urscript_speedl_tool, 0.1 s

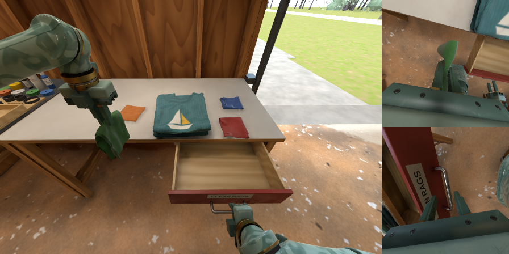R 150 553 141, -1 83 56, 4 56 -83, 41. L -262 270 318, -1 100 1, 100 1 1, 12. Base. Head 0 43. Camera 1307, 0 68 73, 100 0 0

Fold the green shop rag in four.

speedl(in_tool([0.020, -0.064, -0.061, -0.58, -0.05, -0.16]), a=5) # right
rq_move(160) # right
speedl(in_tool([-0.051, 0.049, 0.013, 0.07, 0.01, 0.00]), a=5) # left
rq_move(239) # left
set_base([0.000, 0.000, 0.00])
set_head([0.00, 0.00])
